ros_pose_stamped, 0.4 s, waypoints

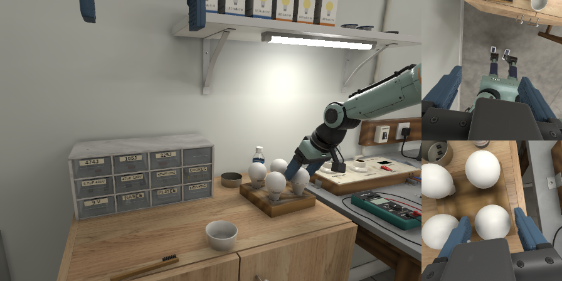R 610 -310 103, 52 2 -85, 4 -100 0, 72. L 323 167 442, 0 0 -100, 0 -100 0, 94. Camera 46 206 380, 90 -36 -25, -36 -93 1
right_pose: {position: {x: 0.6100, y: -0.3099, z: 0.1031}, orientation: {x: -0.962, y: -0.018, z: -0.272, w: 0.006}}
right_gripper: {position: 0.0721}
left_pose: {position: {x: 0.3230, y: 0.1665, z: 0.4418}, orientation: {x: 1.000, y: 0.000, z: 0.001, w: 0.000}}
left_gripper: {position: 0.0940}

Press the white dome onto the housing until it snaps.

right_pose: {position: {x: 0.6145, y: -0.3098, z: 0.1385}, orientation: {x: -0.962, y: -0.019, z: -0.273, w: 0.006}}
left_pose: {position: {x: 0.3229, y: 0.1666, z: 0.4419}, orientation: {x: 1.000, y: 0.000, z: 0.001, w: 0.000}}
